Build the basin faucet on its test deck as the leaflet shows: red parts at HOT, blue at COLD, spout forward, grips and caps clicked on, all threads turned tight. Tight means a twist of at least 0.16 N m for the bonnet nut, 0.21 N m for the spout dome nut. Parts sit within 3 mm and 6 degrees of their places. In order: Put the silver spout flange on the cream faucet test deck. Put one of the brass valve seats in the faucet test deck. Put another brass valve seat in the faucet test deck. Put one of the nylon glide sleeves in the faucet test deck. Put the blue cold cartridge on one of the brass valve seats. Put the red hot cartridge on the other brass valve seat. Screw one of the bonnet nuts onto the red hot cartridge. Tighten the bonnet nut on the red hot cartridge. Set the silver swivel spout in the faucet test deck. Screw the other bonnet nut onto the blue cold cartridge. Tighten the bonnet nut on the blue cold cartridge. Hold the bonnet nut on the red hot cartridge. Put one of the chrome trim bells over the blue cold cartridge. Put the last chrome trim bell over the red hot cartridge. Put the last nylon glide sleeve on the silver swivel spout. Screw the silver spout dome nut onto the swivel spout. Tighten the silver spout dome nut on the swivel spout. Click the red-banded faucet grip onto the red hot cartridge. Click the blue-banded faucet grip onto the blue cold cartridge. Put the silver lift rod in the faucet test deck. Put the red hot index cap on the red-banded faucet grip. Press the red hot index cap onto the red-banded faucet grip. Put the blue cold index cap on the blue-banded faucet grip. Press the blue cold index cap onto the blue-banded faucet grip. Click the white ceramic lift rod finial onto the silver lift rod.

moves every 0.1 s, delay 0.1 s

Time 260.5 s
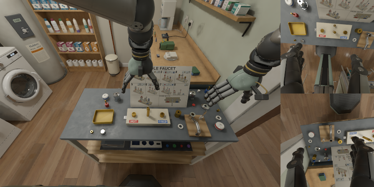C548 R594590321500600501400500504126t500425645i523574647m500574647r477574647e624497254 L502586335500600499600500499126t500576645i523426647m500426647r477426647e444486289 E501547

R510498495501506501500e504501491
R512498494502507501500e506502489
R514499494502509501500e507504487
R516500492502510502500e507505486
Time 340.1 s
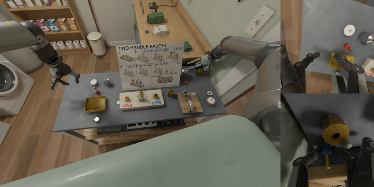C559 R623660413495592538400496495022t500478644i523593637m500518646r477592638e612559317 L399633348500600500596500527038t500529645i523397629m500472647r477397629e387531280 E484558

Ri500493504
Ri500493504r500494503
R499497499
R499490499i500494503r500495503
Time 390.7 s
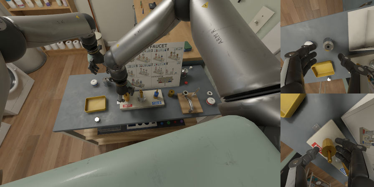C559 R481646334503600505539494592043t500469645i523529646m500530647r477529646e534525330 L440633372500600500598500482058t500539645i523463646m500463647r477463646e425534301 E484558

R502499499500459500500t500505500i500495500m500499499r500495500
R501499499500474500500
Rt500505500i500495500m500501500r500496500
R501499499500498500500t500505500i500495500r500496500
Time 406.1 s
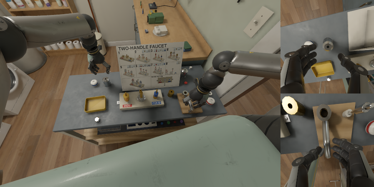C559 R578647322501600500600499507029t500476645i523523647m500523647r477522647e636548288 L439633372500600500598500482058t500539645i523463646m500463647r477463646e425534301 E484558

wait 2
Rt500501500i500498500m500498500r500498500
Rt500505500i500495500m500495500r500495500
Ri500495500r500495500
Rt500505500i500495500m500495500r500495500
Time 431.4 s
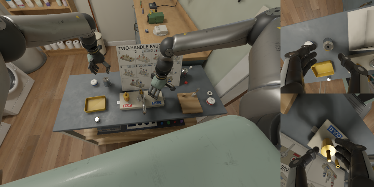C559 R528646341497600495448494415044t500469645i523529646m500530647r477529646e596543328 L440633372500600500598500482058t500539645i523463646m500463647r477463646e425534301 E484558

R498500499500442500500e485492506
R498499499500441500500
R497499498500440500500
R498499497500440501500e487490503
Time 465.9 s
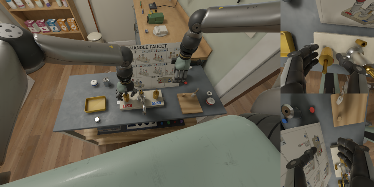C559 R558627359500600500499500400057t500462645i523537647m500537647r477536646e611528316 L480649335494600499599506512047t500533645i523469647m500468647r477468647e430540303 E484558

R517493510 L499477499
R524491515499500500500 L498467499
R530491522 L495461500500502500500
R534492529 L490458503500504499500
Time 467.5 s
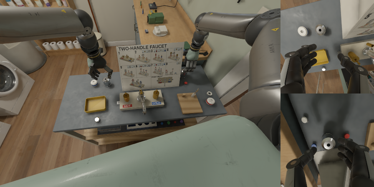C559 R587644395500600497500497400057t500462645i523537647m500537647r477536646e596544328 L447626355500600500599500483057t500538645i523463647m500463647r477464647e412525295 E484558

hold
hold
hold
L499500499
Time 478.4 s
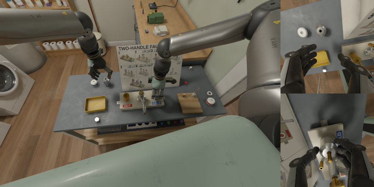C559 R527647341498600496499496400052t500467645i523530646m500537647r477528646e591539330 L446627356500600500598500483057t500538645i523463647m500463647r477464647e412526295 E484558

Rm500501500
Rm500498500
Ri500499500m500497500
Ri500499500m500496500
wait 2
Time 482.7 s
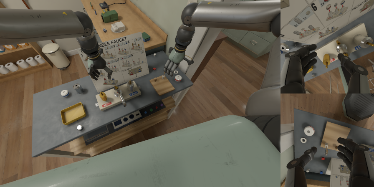C559 R554627372500600500429500430056t500462645i523536647m500536647r477535647e604533322 L446627356500600500598500483057t500538645i523463647m500463647r477464647e412526295 E484558

hold
hold
E503499
E521496
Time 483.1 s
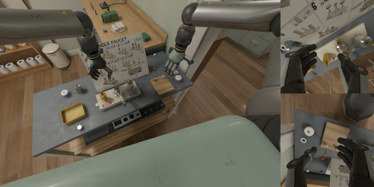C559 R554627372499600500429500430056t500462645i523536647m500536647r477535647e604533322 L446627356500600500598500483057t500538645i523463647m500463647r477464647e412526295 E484558

E551491
E580485
E593483
L499499499 E584484
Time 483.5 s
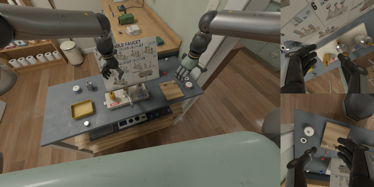C557 R577628361500600500418500442056t500462645i523536647m500536647r477535647e618533303 L468628363500600500594500466057t500538645i523463647m500463647r477464647e424526309 E494556

E556490
hold
hold
hold
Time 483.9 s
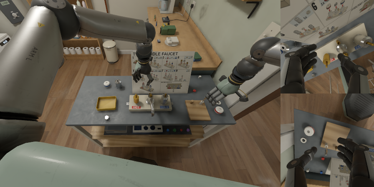C554 R612629333500600500405500468056t500462645i523536647m500536647r477535647e634534266 L507629367500600500581500441057t500538645i523463647m500463647r477464647e450528327 E510553

hold
hold
hold
L491499500500498500500
L482499502500497500500
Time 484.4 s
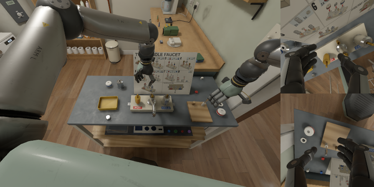C554 R613629332500600500405500469056t500462645i523536647m500536647r477535647e634534265 L509629367500600500580500440057t500538645i523463647m500463647r477464647e451528328 E511553

L471500506501497500500
L464501508501496500500
L457503512500496500500
L453504515500496501500
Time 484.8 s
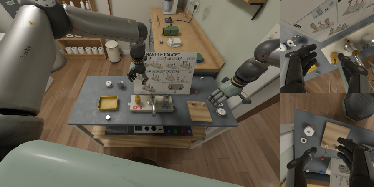C554 R613629332500600500405500469056t500462645i523536647m500536647r477535647e634534265 L496629370500600501583501445057t500538645i523463647m500463647r477464647e442527328 E511553

L453506518500496501500
L455509520500496500500
L458513523500496500500
L462516527501496501500
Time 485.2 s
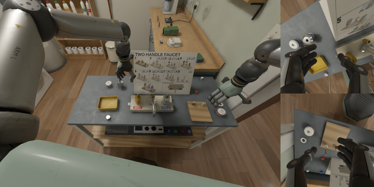C554 R613629332500600500405500469056t500462645i523536647m500536647r477535647e634534265 L477633378499600500586501450057t500538645i523463647m500463647r477464647e432529327 E511553

L470518528501496501500
L478518526501496500500
L485518520501496500500
L489517514501497501500
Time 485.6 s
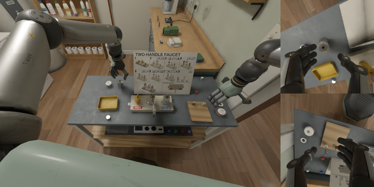C554 R613629332500600500405500469056t500462645i523536647m500536647r477535647e635534265 L465641390499600501589501455057t500538645i523463647m500463647r477464647e432536329 E511553

L493513508501498501500
L496509503
L499505500
hold
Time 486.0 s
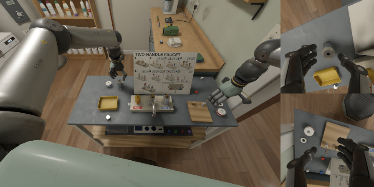C554 R613629332500600500405500469056t500462645i523536647m500536647r477535647e635534265 L463647393498600501590503457057t500538645i523463647m500463647r477464647e435541330 E511553

hold
hold
L500504494500499500500
L500509490
L500513491
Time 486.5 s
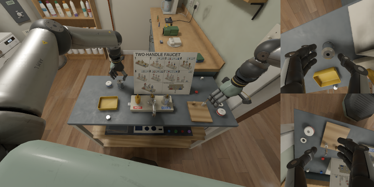C554 R613629332500600500405500469056t500462645i523536647m500536647r477535647e634534265 L463648393498600501591503458057t500538645i523463647m500463647r477464647e435542330 E511553

L500514495
L499515497
L499514499
L499512499
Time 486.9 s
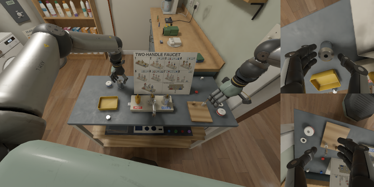C554 R613629332500600500405500469056t500462645i523536647m500536647r477535647e635534265 L463654391498600501591503458057t500538645i523463647m500463647r477464647e434545330 E511553

L500507499500500499500
L500503498
hold
hold
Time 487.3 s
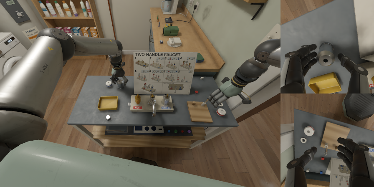C554 R613629332500600500405500469056t500462645i523536647m500536647r477535647e635534265 L463658391498600501591502458057t500538645i523463647m500463647r477464647e435548330 E511553

L499499499t500498500i500502500m500502500r500502500
Lt500495500i500505500m500505500r500505500
Lt500491500i500509500m500509500r500509500
Lt500489500i500511500m500511500r500511500
Lt500498500i500500499m500501500r500499500
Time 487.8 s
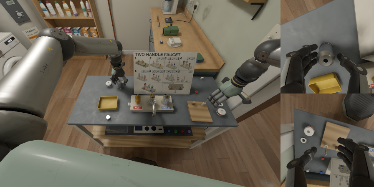C554 R613629332500600500405500469056t500462645i523536647m500536647r477535647e635534265 L463658391498600501591502458050t500535645i523467647m500467647r477467647e435548330 E511553

Lt500496498i500499499m500501499r500499499
Lt500491497i500501499m500504498r500501499
Lt500487496i500505499m500507498r500505499
Lt500489497
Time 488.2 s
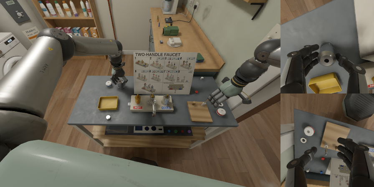C554 R613629332500600500405500469056t500462645i523536647m500536647r477535647e634534265 L463658391498600501591502458043t500530644i523470646m500469647r477470646e435548330 E511553

Lt500487497i500507499m500513498r500507499
Li500506499m500515497r500506499
Lm500517497r500506499
Lt500488497i500504500m500518497r500506499
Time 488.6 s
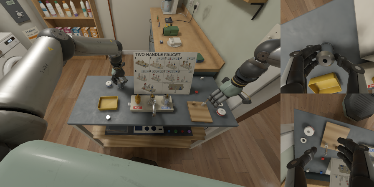C554 R613629332500600500405500469056t500462645i523536647m500536647r477535647e635534265 L463658391498600501591502458041t500526644i523477645m500467647r477476645e435548330 E511553

L499498498t500487497
L500492496
L502485492
L506479484
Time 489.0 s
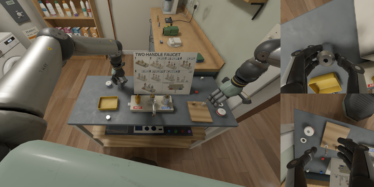C554 R613629332500600500405500469056t500462645i523536647m500536647r477535647e635534265 L463657390498600501591502458041t500527644i523479645m500469647r477477646e434547330 E511553

L509475474
L513472466t500487496i500501499m500516496r500503499
L516470461t500488497
L517471459m500515497
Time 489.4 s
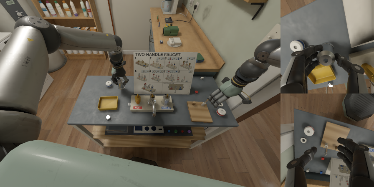C554 R613629332500600500405500469056t500462645i523536647m500536647r477535647e635534265 L468647380498600501591502458041t500527644i523479645m500469647r477477646e427538328 E511553

L518472459i500501500
L520472459
L522472459
L525473460e507483497
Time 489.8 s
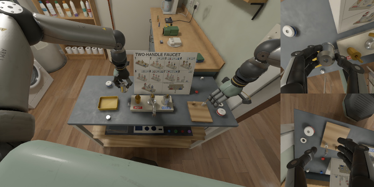C554 R613629332500600500405500469056t500462645i523536647m500536647r477535647e635534265 L476635363498600502591502458041t500527645i523479645m500469647r477477646e421530325 E511553

L527475462e513482498
L526480467e516487500
L526485472
L522492479
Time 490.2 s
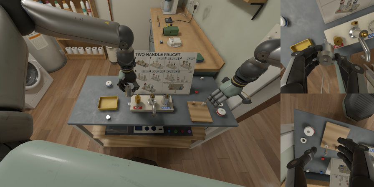C554 R613629332500600500405500469056t500462645i523536647m500536647r477535647e634534265 L487625348498600502591502458041t500527645i523479645m500469647r477477646e424523324 E511553

L517497484
L511502490
L505505495
L501504498
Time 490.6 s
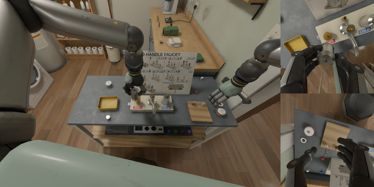C554 R613629332500600500405500469056t500462645i523536647m500536647r477535647e634534265 L495623341498600501591502458041t500527645i523479645m500469647r477477646e430522325 E511553

hold
hold
hold
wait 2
L498499499
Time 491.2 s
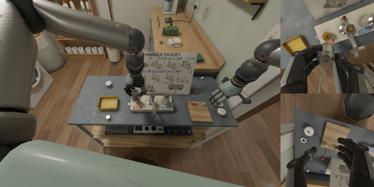C554 R613629332500600500405500469056t500462645i523536647m500536647r477535647e634534265 L495625340498600501591502458041t500527645i523479645m500469647r477477646e431523325 E511553

hold
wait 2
Rt500498500i500504501m500502500r500504501
Rt500489503i500515501m500511502r500516501
Rt500478503i500545496m500524502r500545496
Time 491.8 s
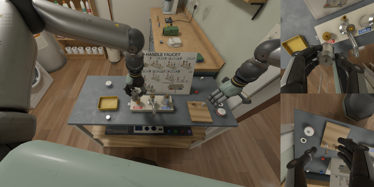C554 R613629332500600500405500469057t500462645i523538647m500537647r477537647e634534265 L495625340498600501591502458041t500527645i523479645m500469647r477477646e430523325 E511553

Rt500468501i500551490m500532500r500550491
Rt500471498i500548483m500528498r500548482
Ri500523488r500525487
Rt500489497i500513491m500507498r500513491 Lt500489497m500515496
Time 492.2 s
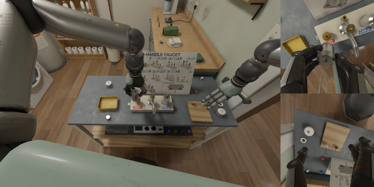C554 R613629332500600500405500469121t500431647i523593637m500570648r477591638e634534265 L495625340498600501591502458041t500527645i523479645m500469647r477477646e430523325 E511553

Rt500495498i500506495r500507495
Ri500505496r500506496
Rt500502500i500505495m500497500 L500499502
Rt500506500m500493500 L502500508501500500500
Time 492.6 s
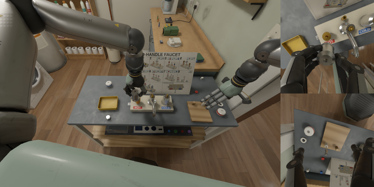C554 R613629332500600500405500469126t500425645i523600631m500574647r477602629e634534265 L495625341498600501591502458041t500528645i523479645m500469647r477477646e430523325 E511553

Rt500510500m500490500 L504500513
Rt500511500m500490500 L505500517501500500500
Rt500509499m500490499 L505505516502500500500
Rt500508499m500489499 L503513510
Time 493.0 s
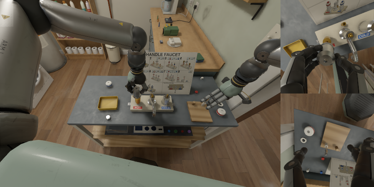C554 R613629332500600500405500469109t500436646i523598633m500562647r477601631e634534265 L497625347498600502591503458041t500528645i523479645m500469647r477477646e433523326 E511553

Rt500506500m500489500 L501519503502500500500
Rt500506500m500489500 L499522500
Rt500507500m500489501 L499522499502500500500
Rt500508500m500488500 L499520499
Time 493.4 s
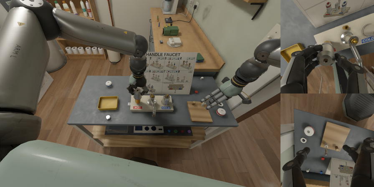C554 R613629332500600500405500469089t500442645i523598633m500549647r477601631e634534265 L498634349497600504591504458041t500528645i523479645m500469647r477477646e436528328 E511553

Rt500508500m500488500 L499516499
Rt500509500m500488500 L498511499
Rt500509500m500490500 L499505499
Rt500509500m500495500
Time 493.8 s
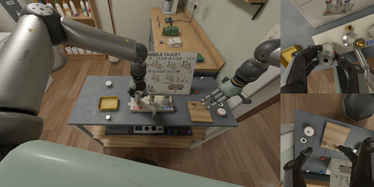C554 R613629332500600500405500469067t500451645i523598633m500536647r477601631e634534265 L498641349497600505591505458041t500528645i523479645m500469647r477477646e437533329 E511553

Rt500509500m500496500
Rt500509500
Rt500510500
Rt500501499m500497499 L499500499
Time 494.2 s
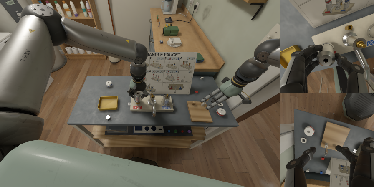C554 R613629332500600500405500469052t500461645i523598633m500531647r477601631e634534265 L498641349497600505591505458041t500528645i523479645m500469647r477477646e437533329 E511553

Rt500505499i500503497m500489498r500500499 L499502499
Rt500502500i500505496m500499500r500502498 L499504499
Rt500505500m500502501r500502498 L499504499
Ri500504496r500504496 L499504499
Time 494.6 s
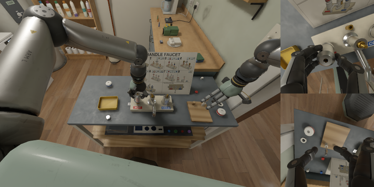C554 R613629332500600500405500469043t500465645i523599633m500525646r477599632e634534265 L498643349497600505591504458041t500527645i523479645m500469647r477477646e438534329 E511553

Ri500503497m500503500 L499504499
Ri500503497 L499504499
Ri500503498r500502498 L499505499499500499500
L499505499
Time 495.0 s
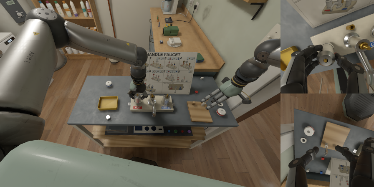C554 R613629332500600500405500469044t500468645i523600632m500529647r477599632e634534265 L498645349498600505591504458041t500527645i523479645m500469647r477477646e438535329 E511553

Ri500503497 L499504499
L499504499
Ri500501499r500502498 L499504499
L499504499
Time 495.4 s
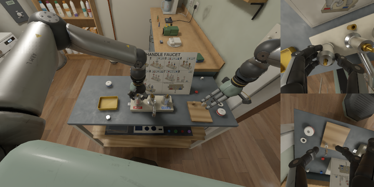C554 R613629332500600500405500469044t500468645i523602629m500530646r477598633e634534265 L498648349498600504591503458041t500527645i523479645m500469647r477477646e438537330 E511553

L499504499
Rr500502498 L499505499
L499505499
L499504499
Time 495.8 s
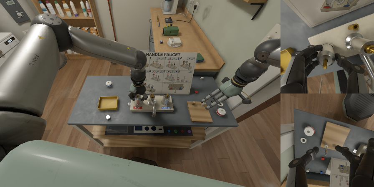C554 R613629332500600500405500469044t500468645i523603629m500530646r477596635e634534265 L498650349498600504591503458041t500527645i523479645m500469647r477477646e438538330 E511553

L499504499
L499499499i500502499m500516497
hold
hold
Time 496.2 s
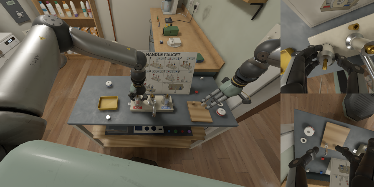C554 R613629332500600500405500469044t500468645i523603629m500530646r477595635e634535265 L498650349498600504591503458041t500527644i523479645m500469647r477477645e439539330 E511553

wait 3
Lt500493499i500501500m500510498r500502500
Lt500499500i500501500m500502500r500501500
Lt500501500i500499500m500499500r500499500
hold
Lt500501500i500498500m500499500r500499500
Lm500499500r500499500
Lt500504500i500495500m500496500r500495500
Lt500509500i500489501m500493500r500489501
